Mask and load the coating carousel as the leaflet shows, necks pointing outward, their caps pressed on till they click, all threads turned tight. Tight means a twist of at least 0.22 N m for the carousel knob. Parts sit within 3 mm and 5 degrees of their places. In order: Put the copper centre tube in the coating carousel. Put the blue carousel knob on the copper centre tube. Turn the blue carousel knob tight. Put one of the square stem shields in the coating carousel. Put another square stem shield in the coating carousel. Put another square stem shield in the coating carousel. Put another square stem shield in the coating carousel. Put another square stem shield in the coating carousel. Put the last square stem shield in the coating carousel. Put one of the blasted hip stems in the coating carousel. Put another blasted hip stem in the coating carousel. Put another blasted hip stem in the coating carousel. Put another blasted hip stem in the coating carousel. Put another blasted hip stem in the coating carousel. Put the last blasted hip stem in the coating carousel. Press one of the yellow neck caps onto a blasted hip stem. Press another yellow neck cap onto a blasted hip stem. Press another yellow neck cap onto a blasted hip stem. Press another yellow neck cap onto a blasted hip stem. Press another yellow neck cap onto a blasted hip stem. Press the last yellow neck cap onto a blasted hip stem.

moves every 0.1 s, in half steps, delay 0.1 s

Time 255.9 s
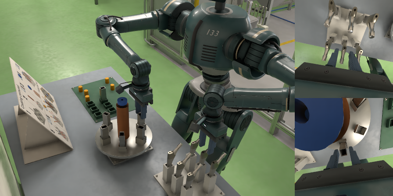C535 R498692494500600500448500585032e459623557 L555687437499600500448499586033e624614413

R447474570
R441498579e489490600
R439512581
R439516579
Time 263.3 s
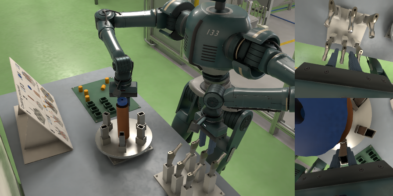C535 R480697503500600501400500498019e457623572 L555687437499600500448499586033e624614413

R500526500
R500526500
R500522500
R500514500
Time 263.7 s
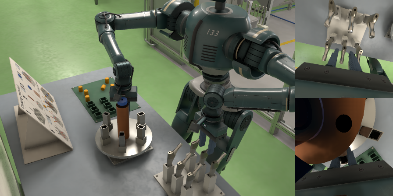C535 R480703504500600501400500498019e457626571 L555687437499600500448499586033e624614413

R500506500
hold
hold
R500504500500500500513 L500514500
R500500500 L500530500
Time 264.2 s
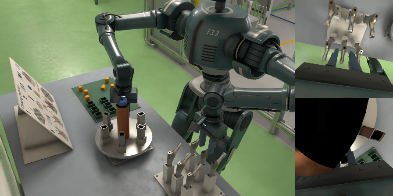C535 R481704504500600500400500498019e457627571 L555687437499600500448499586033e624614413

R500480500 L500540500
R500454500 L502544500
R496436506500506500500e498464512 L500538500
R492432514502514500500e500460516 L500528500500500502467
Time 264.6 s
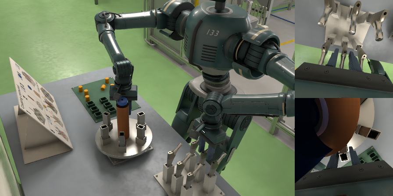C535 R480699504500600500400500498032e457625572 L555695437499600500448499586033e622616413

R480448532506524498500 L500516500
R470470550508532498500
R463484556508536498500
R463492558508538498500
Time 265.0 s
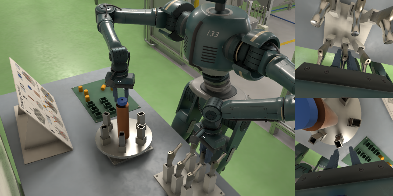C535 R476688510501600504401500515032e456619579 L555699437498600500448499586016e622618412

R463492558508538498500
R463492558508536498500
R463492558508536496500
R463492558508536496500e510492550
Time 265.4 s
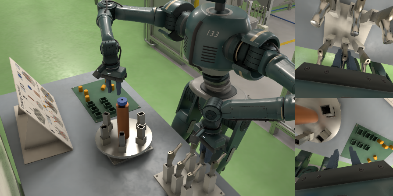C535 R468686523504600509409500542032e457618591 L555699437498600500448499586015e622618412

R463492558506536496500 Le496498500
R463492558506538494500
R463492556506536494500
R463490556506536496500e516496540
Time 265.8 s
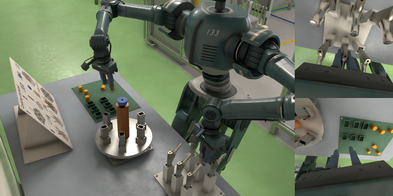C535 R460684536511599512425501566032e460619603 L555699438498600500448499586015e622618412

R465492558506538494500e518496542
R463492556504536494500e518498538
R463492556504536494500
R465492554504536492500 L500498500
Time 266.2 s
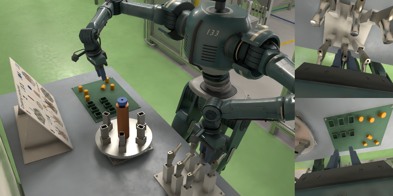C535 R452682548518598511446500584032e464618613 L555699437498600500448499586015e622618412

R463492554504538492500
R465498554504536492500
R474510544502528494500
R482518530502520496500
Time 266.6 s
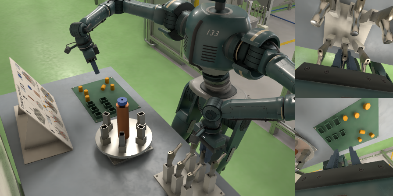C535 R444681560527596508472500596032e468619619 L555699437498600500448499586015e622618412

R490514514502510498500
R496506504500504500500
hold
hold
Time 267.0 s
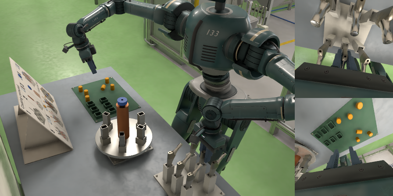C535 R442683564529595506481500598032e469620621 L555699437498600500448499586015e622618412

L500480500
L500458500
L500436502
L500418502
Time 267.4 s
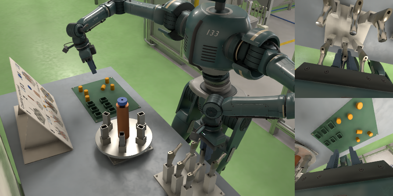C535 R442683564529595506482500598032e469620621 L555694437498600500448499586015e623617413

L500402502
L496396504
L486400516e482456502
L472406530e460448498
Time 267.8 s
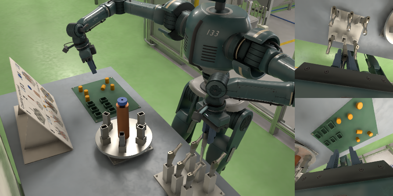C535 R442683564529595506481500598032e469620621 L555674438498600500448499586015e627613414

L454424548500500498500e430442495
R500500500 L439446563e408442497
L431466571e398444505
L427484575e392452513
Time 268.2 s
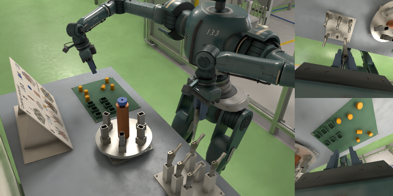C535 R442683564529596506481500598032e469620621 L545657447499600500448500586015e612601414

L425496577e388462521
L425506579e388472527
L425510579e390480535
L425512577500500500500e394486541
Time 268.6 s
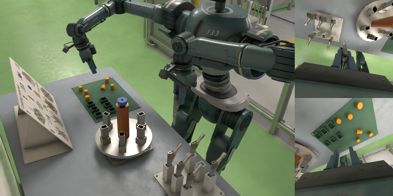C535 R442683564529596506481500598032e469620621 L529655464499600500448500586015e588591418

L425512577e398492549
L425512577e403496555
L425512577e409502559
L429516571e419508559
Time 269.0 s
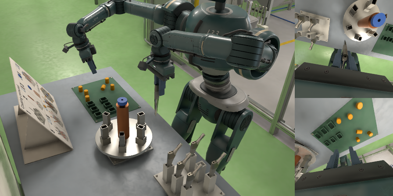C535 R442683564529596506481500598032e469620621 L513658482500600500448500586015e564589429

L443526555502502500500e438514549
L462530536
L482524516
L494512504
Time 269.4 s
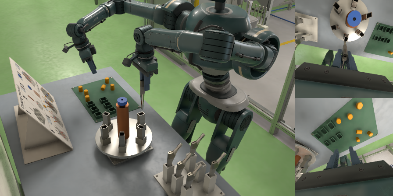C535 R442683564529595506481500598032e469620621 L501663494501600501449500586015e550592440

hold
hold
hold
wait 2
L500512498500498500500
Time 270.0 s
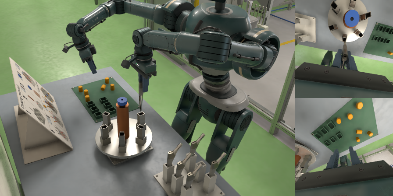C535 R442683564529595506481500598032e469620621 L500664495500600501449500586015e549592441

L502528498
L502540500
L500546500500500498500
L500552500
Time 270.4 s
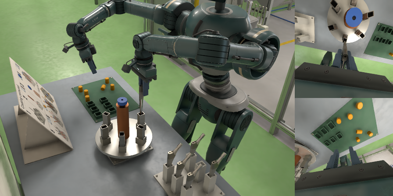C535 R442683564529595506481500598032e469620621 L501670495500600501448500586015e548595440

L498556500
L500558500
L500554500
L500538502500500502500
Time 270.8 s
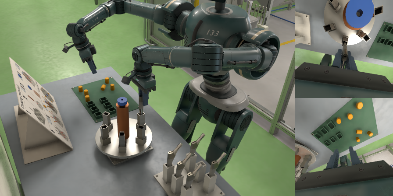C535 R442683564529596506481500598032e469620621 L501682495502600501448500586015e545602440

L500524500e496506502
Le498498502
hold
hold
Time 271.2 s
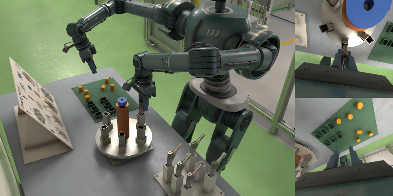C535 R442683564529596505481500598032e469620621 L501687495501600501448499586015e544604441

hold
L500504500500500500515
hold
L500502500
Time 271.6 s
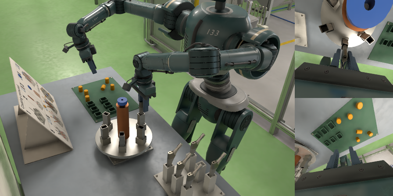C535 R442683564529595506481500598032e469620621 L501688495501600501448499586026e544604441

hold
L500496500
L500478500
L500456496
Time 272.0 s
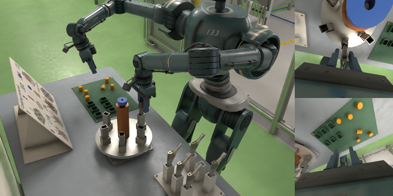C535 R442683564529595506481500598032e469620621 L501687495501600501448499586030e544604441

L504440482500500500503
L512436464
L527464436
L541496414e567492443
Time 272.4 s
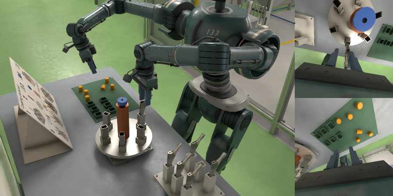C535 R442683564529595505481500598032e469620621 L502675489500600501448499586033e549598437

L557512411
L567514419
L577512425498500502500
L583512431
